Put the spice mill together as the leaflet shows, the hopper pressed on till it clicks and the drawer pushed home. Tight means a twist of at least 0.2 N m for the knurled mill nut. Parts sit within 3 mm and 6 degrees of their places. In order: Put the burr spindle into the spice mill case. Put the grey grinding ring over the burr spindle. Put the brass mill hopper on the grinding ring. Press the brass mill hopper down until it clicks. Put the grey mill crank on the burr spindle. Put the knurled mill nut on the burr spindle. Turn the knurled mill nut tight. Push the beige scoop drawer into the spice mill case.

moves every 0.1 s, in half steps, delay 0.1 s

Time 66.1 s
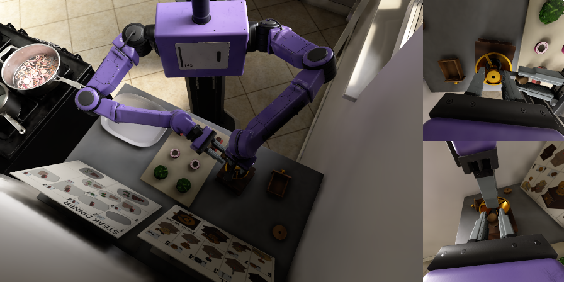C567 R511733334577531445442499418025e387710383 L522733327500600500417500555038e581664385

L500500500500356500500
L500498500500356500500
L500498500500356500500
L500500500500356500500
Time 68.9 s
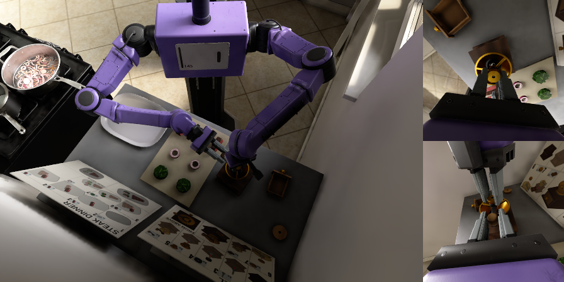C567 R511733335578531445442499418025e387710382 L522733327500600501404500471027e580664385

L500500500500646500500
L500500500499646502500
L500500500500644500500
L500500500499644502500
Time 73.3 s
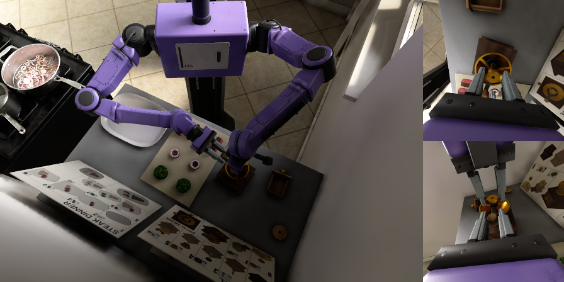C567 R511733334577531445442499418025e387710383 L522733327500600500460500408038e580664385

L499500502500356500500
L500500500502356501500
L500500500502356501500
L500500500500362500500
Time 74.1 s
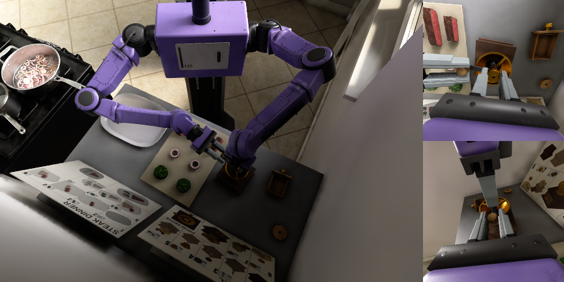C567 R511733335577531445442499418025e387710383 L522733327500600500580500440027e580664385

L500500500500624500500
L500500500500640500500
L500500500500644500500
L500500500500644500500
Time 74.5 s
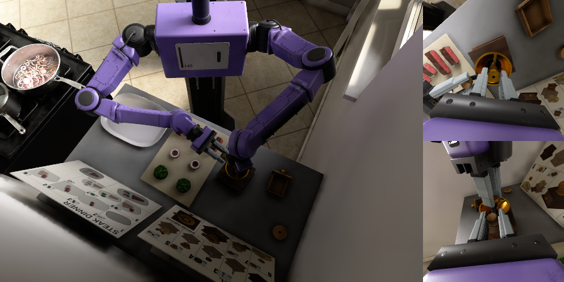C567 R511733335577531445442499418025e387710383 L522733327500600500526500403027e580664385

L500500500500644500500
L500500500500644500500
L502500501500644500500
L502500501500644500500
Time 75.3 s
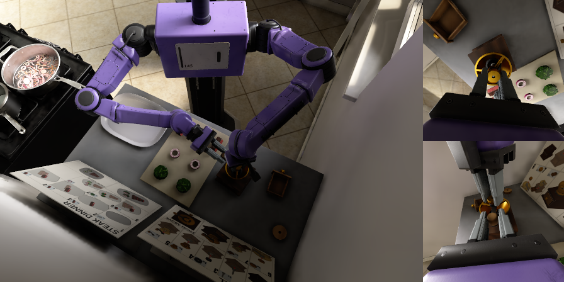C567 R511733335578531445442499418025e387710383 L522733327500600500402500481027e580664385

L500500500500644500500
L500500500499644502500
L500500500499644502500
L500500500499644502500
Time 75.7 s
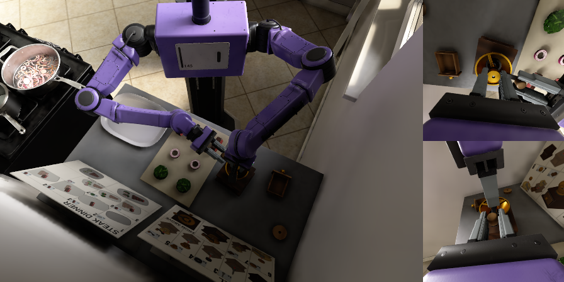C567 R511733335578531445442499418025e387710383 L522733327500600500419500559027e580664385

L500500500500646500500
L500500500500646500500
L500500500500644500500
L500500500500644500500
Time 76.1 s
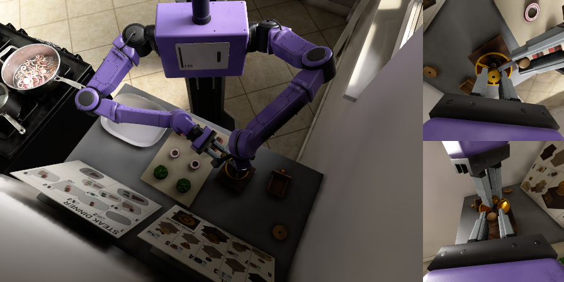C567 R511733335577531445442499418025e387710383 L522733327500600500489500599027e580664385

L500500500500644500500
L500500500500644500500
L500500500500644500500
L500500500500644500500
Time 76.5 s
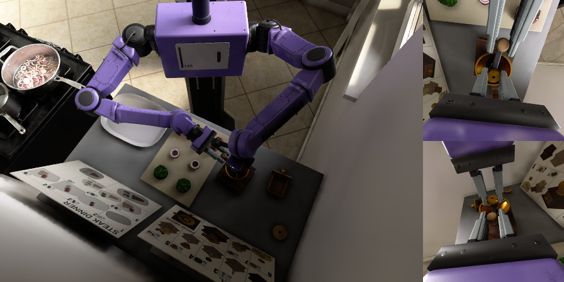C567 R511733335577531445442499418025e387710383 L522733327500600500565500576027e580664385

L500500500500644500500
L500500500500638500500
L499500502500600500500
hold
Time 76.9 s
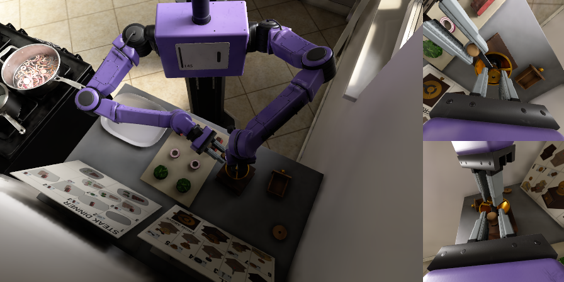C567 R511733335577531445442499418025e387710383 L522733327500600500600500506027e580664385

hold
hold
hold
hold
L500500500502454501511
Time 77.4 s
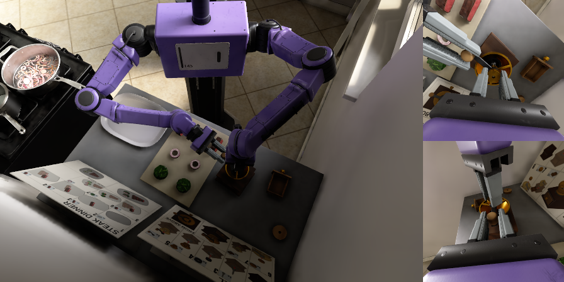C567 R511733335578531445442500418025e387710383 L522733327500600499600500491027e580664385

L500500500502410501500
L500500500502372501500
L500500500500360500500
L500500500500356500500
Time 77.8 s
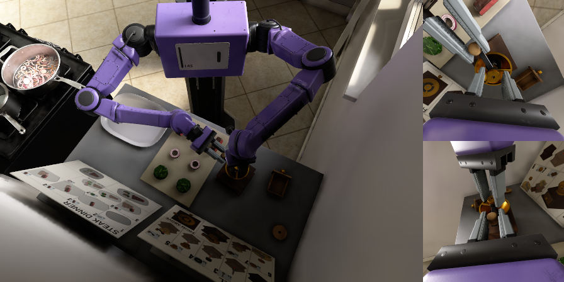C567 R511733334577531445442499418025e387710383 L522733327500600500596500529038e580664385

L500498500498356499500
L500498500500356500500
L500500500500356500500
L500500500499356502500e499496502
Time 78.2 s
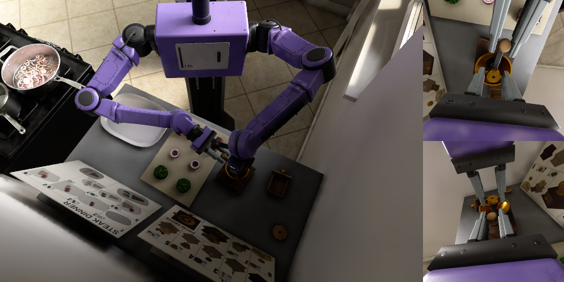C567 R511733334577531445442499418025e387710383 L522733327500600500544500590038e580664385

L500500500498356499500
L500500500498356499500
L499500502500356500500
L499500502500356500500
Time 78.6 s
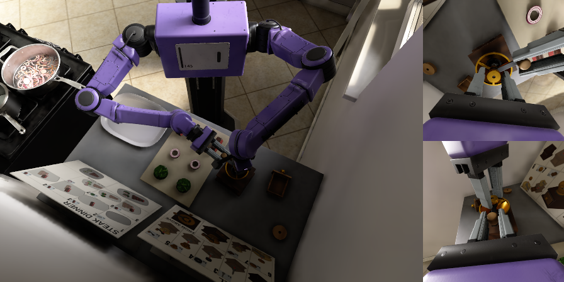C567 R511733334577531445442499418025e387710382 L522733327500600500464500593038e580664385

L500500500500356500500
L500500500500356500500
L500500500500356500500
L500498500500356500500
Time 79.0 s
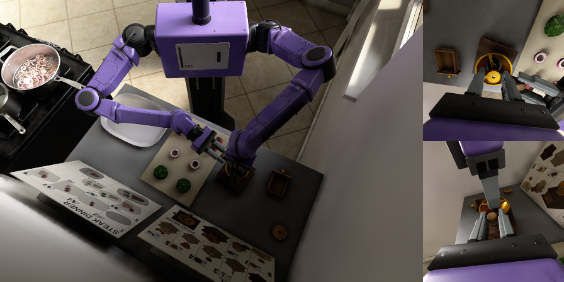C567 R511733334577531445442499418025e387710382 L522733327500600500407500537038e580664385

L500498500500356500500
L500500500500356500500
L500500500500356500500
L500500500500356500500
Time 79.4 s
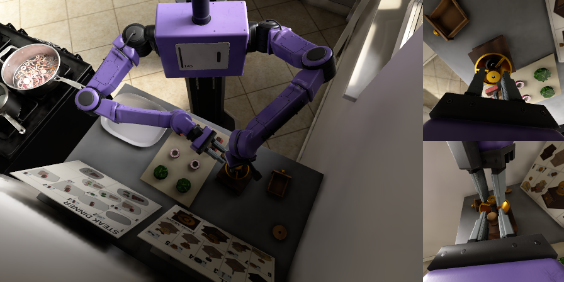C567 R511733334577531445442499418025e387710382 L522733327500600500410500457038e580664385

L500500500500356500500
L500500500500356500500
L499500502500356500500
L499500502500356500500
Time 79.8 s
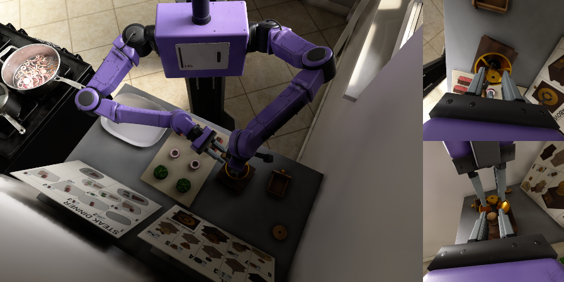C567 R511733334577531445442499418025e387710382 L522733327500600500470500405038e581664385

L499500502500356500500
L500500500502356501500
L500500500502362501500
L500500500500402500500
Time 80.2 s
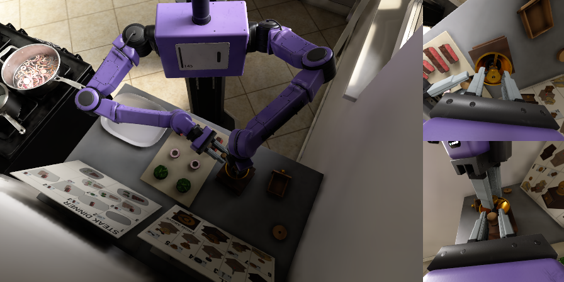C567 R511733334577531445442499418025e387710382 L522733327500600500549500413038e581664385

L500500500500454500462
L500500500500526500500
L500500500500584500500
L500500500500624500500
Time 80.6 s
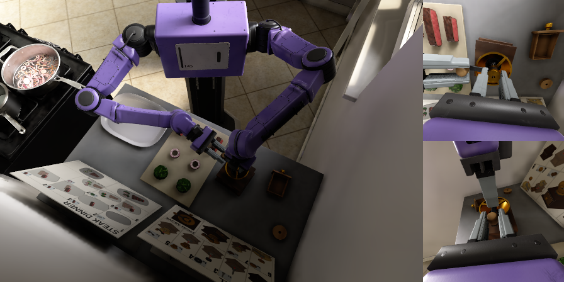C567 R511733334577531445442499418025e387710382 L522733327500600500578500437027e581665385

L500500500500640500500
L500500500500644500500
L500500500500644500500
L500500500500644500500
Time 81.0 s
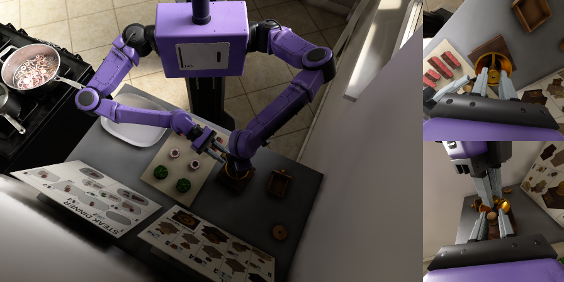C567 R511733335577531445442499418025e387710382 L522733327500600500516500401027e580665385

L500500500500644500500
L500500500500644500500
L500500500500644500500
L500500500500644500500
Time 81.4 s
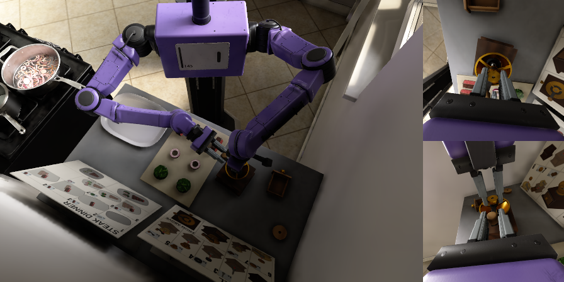C567 R511733335578531445442499418025e387710382 L522733327500600500438500421027e580665385

L500500500500644500500
L500500500499644502500
L500500500499644502500
L500500500499644502500
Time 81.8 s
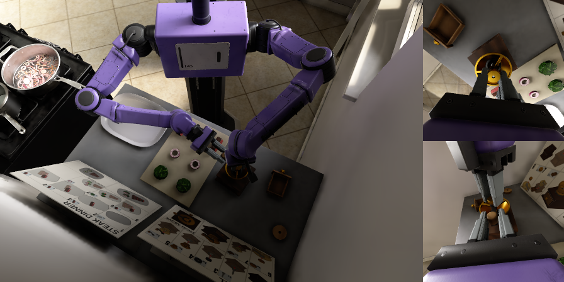C567 R511733335578531445442499418025e387710382 L522733327500600500400500491027e580664385

L500500500500644500500
L500500500500646500500
L500500500500646500500
L500500500500644500500
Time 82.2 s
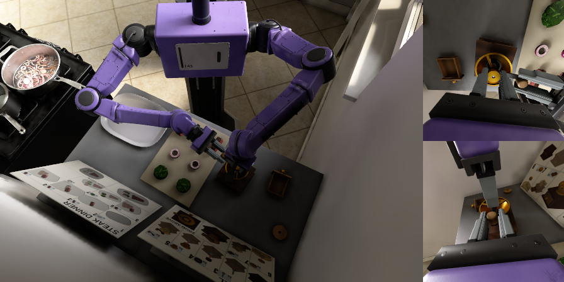C567 R511733335578531445442499418025e387710382 L522733327500600500426500567027e580664385

L500500500500644500500
L500500500500644500500
L500500500500644500500
L500500500500644500500
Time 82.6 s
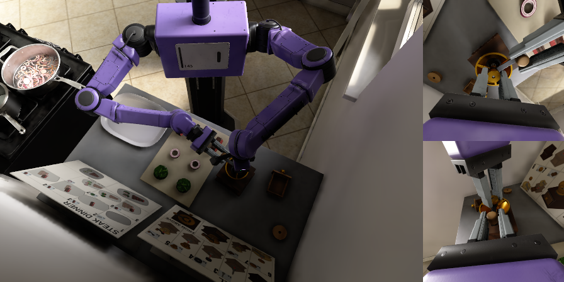C567 R511733335578531445442499418025e387710382 L522733327500600500499500600027e580664385

L500500500500644500500
L500500500500644500500
L500500500500644500500
L499500502500644500500
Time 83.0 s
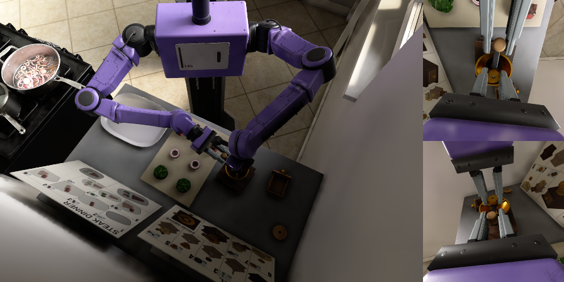C567 R511733335577531445442499418025e387710382 L522733327500600500573500569027e580664385

L499500502500638500500
L499500502500600500500
hold
hold
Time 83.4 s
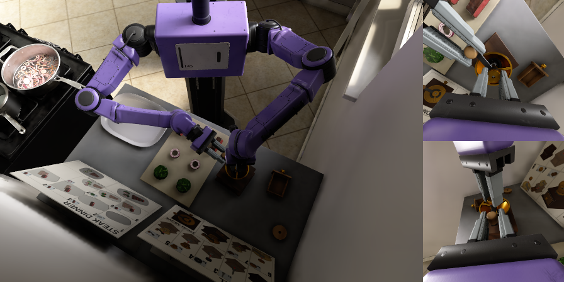C567 R511733335578531445442500418025e387710382 L522733327500600500600500500027e581664385

hold
L500500500
hold
L500500500500476500511
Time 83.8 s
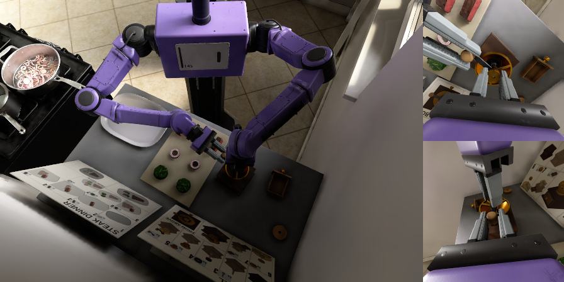C567 R511733335578531445442499418025e387710383 L522733327500600500600500491027e580664385

L500500500500432500500
L500500500500392500500
L500500500500368500500
L500500500500358500500
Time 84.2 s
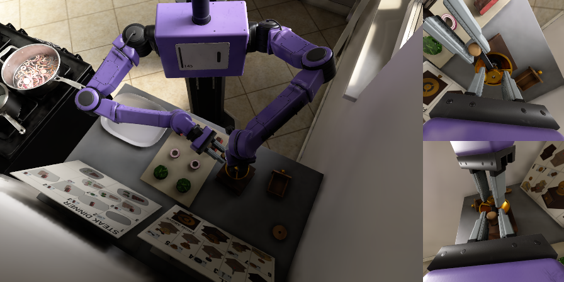C567 R511733334577531445442499418025e387710382 L522733327500600500596500530038e580664385

L500500500500356500500
L500500500499356502500e499494502
L500498500499356502500
L500498500500356500500
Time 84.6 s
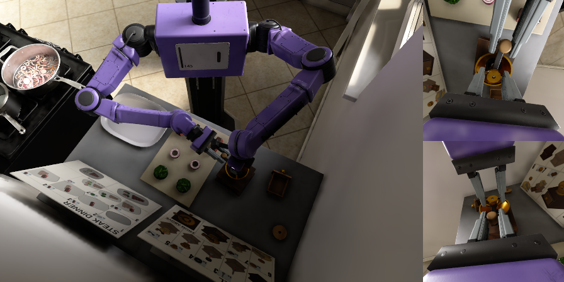C567 R511733334577531445442499418025e387710383 L522733327500600500544500590038e580664385

L499498502500356500500
L500500500500356500500
L500500500500356500500
L500500500500356500500
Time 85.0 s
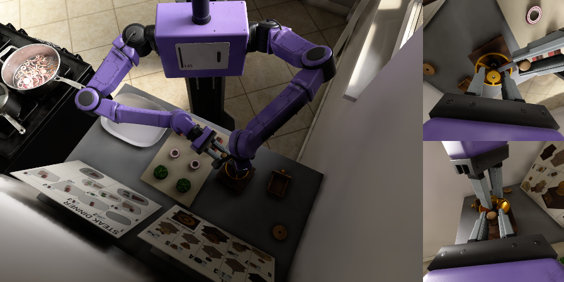C567 R511733334577531445442499418025e387710383 L522733327500600500464500593038e580664385

L500500500500356500500
L500500500500356500500
L500500500500356500500
L500500500500356500500
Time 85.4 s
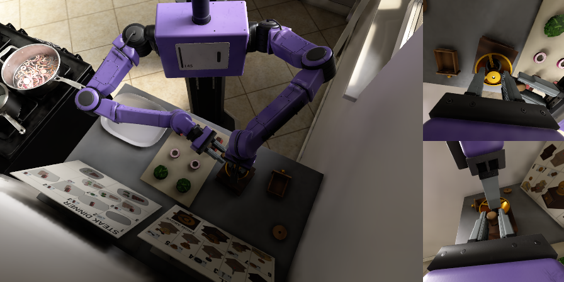C567 R511733334577531445442499418025e387710383 L522733327500600500407500537038e580664385

L499500502500356500500
L499500502500356500500
L500500500500356500500
L502500501500356500500
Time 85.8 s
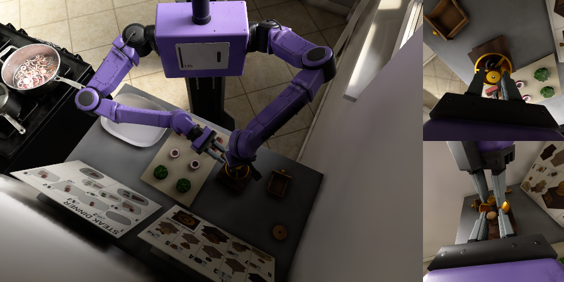C567 R511733334577531445442499418025e387710383 L522733327500600500410500457038e580664385

L502500501500356500500
L500500500500356500500
L500500500500356500500
L500500500502356501500
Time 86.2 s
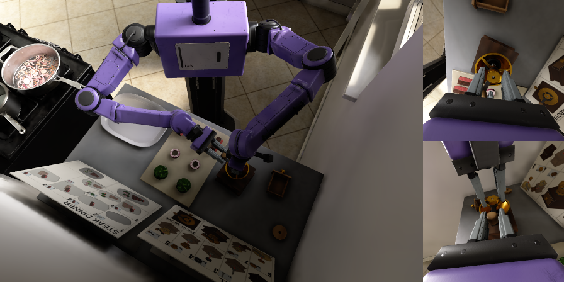C567 R511733334577531445442499418025e387710383 L522733327500600499470499405038e581664385

L500500500502356501500
L500500500502356501500
L500500500500356500500
L499500502500380500500
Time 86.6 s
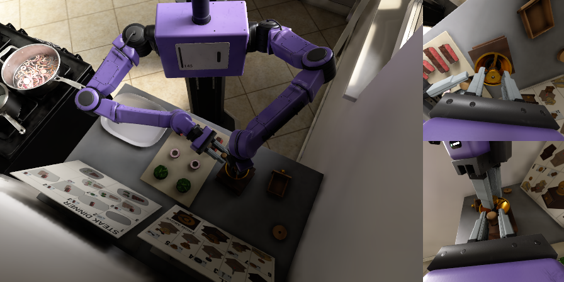C567 R511733334577531445442499418025e387710383 L522733327500600500549500413038e581664385

L499498502500424500500
L499498502500490500462
L500500500500558500500
L500500500500608500500
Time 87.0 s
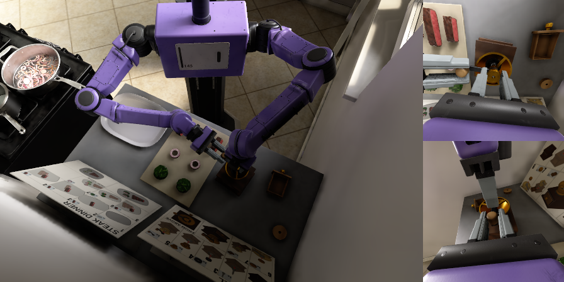C567 R511733335577531445442499418025e387710383 L522733327500600500578500437027e581665385

L500500500500634500500
L500500500500642500500
L500500500500644500500
L500500500500644500500
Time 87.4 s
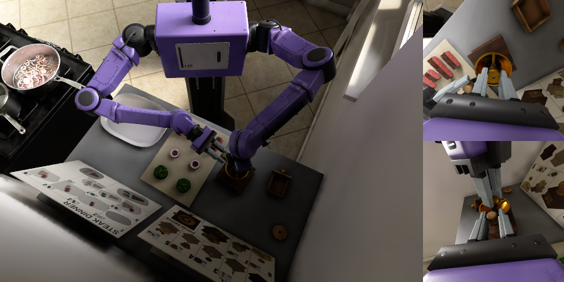C567 R511733335578531445442499418025e387710383 L522733327500600500516500401027e581665385

L500500500500644500500
L500500500500644500500
L500500500500644500500
L500500500500644500500
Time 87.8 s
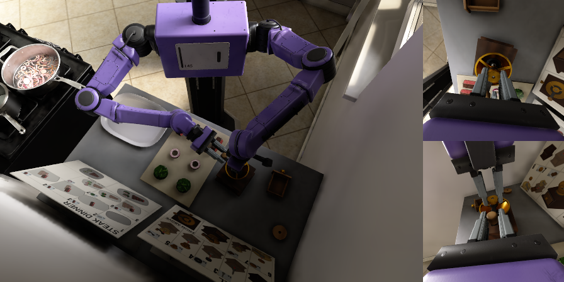C567 R511733335578531445442499418025e387710383 L522733327500600500438500421027e581664385

L500500500500644500500
L500500500500644500500
L500502500500644500500
L500502500499644502500
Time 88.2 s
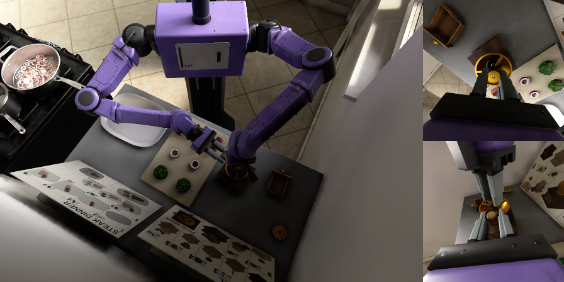C567 R511733335577531445442499418025e387710383 L522733327500600500400500491027e580664385

L500502500499644502500
L500502500500644500500
L500502500500644500500
L500502500500644500500
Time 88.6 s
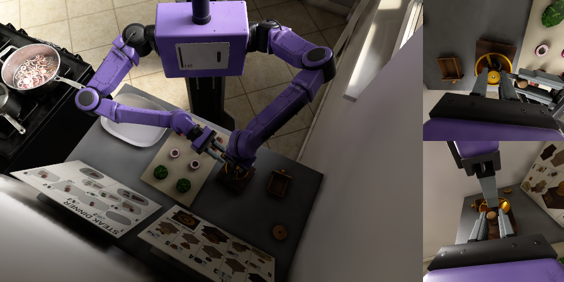C567 R511733335577531445442499418025e387710383 L522733327500600500426500567027e580664385

L500502500500644500500
L500502500500646500500
L500502500500646500500
L500502500500646500500
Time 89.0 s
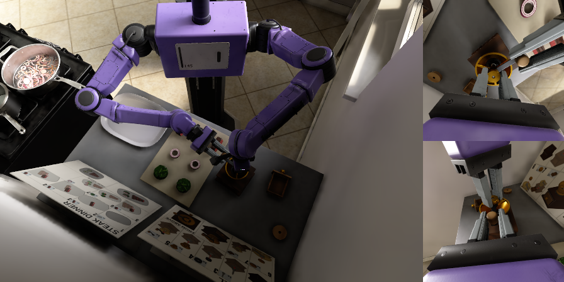C567 R511733335578531445442499418025e387710383 L522733327500600500499500600027e580664385

L500502500500644500500
L500502500500644500500
L500502500500644500500
L500502500500644500500
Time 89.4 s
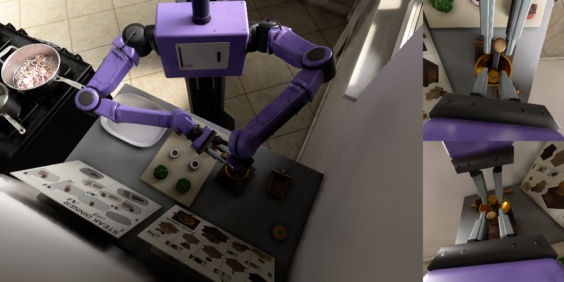C567 R511733335578531445442499418025e387710382 L522733327500600500572500569027e580664385

L500502500500644500500
L500502500500620500500
L500502500500578500500
L500502500500512500511
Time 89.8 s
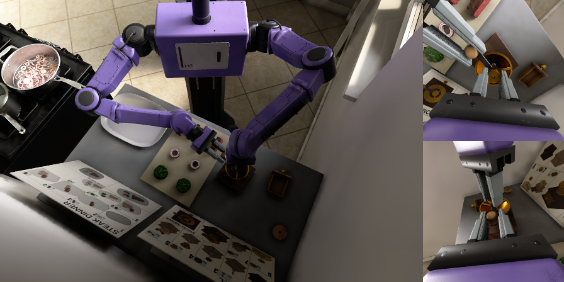C567 R511733335578531445442500418026e387710382 L522733327500600500600500500027e581664385

L500502500500444500500
L500500500500394500500
L500500500500368500500
L500498500500360500500
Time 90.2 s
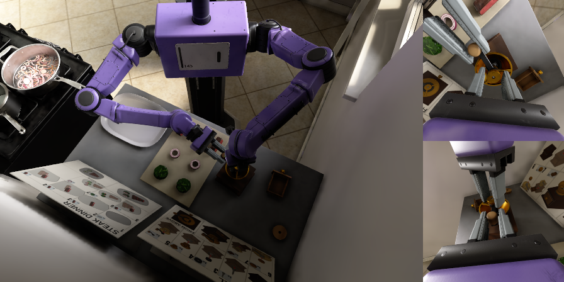C567 R511733334577531445442499418025e387710383 L522733327500600500596500529038e581664385

L500500500500358500500
L500500500500358500500
L500500500500358500500
L500500500499358502500e499496502
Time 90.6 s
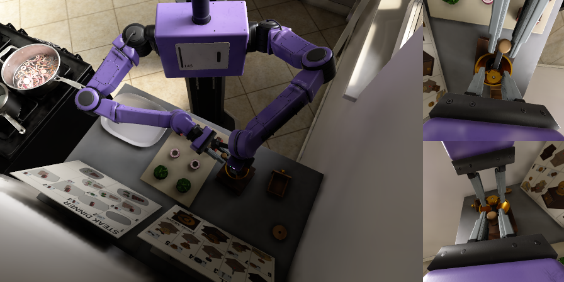C567 R511733334577531445442499418025e387710383 L522733327500600500545500589038e580664385

L499500502499358502500
L499500502499358502500
L500498500500358500500
L500498500500358500500
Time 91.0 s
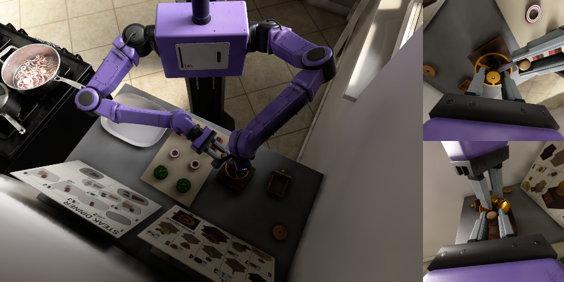C567 R511733335577531445442499418025e387710383 L522734327500600500466500594038e580664385

L500500500500358500500
L500500500500358500500
L500500500500358500500
L500500500500382500500
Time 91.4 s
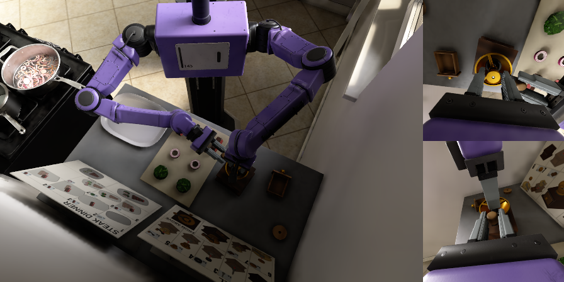C567 R511733334577531445442499418025e387710383 L522733327500600500408500540038e580664385

L500500500500426500500
hold
L500500500500490500500
hold
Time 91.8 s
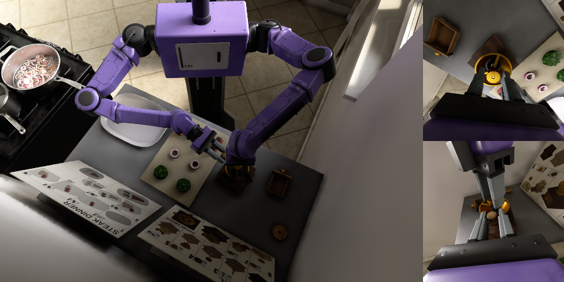C567 R511733334577531445442499418025e387710383 L522733327500600500400500499038e580664385

hold
L500500500500512500462
L500500500500526500500
L500500500500550500500
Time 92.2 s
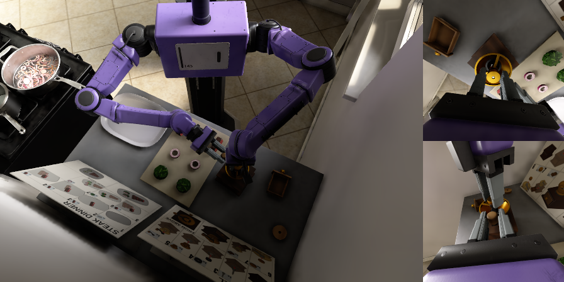C567 R511733335577531445442499418025e387710383 L522733327500600500400500501026e580664385

L502500501500570500500
L502500501500586500500
L502500501500588500500
L502500501500574500500
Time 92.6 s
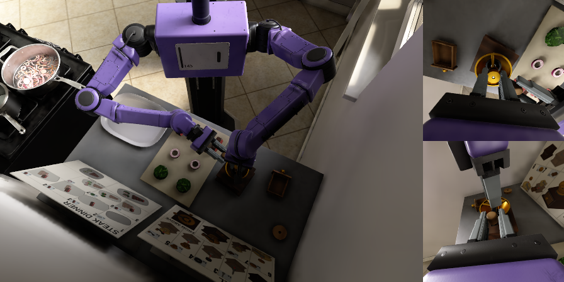C567 R512733335578531445442500418026e387710382 L522733327500600500408500539026e580664385

L502500501500554500500
L502500501500540500500
L502500501500534500500
L500500500500532500500
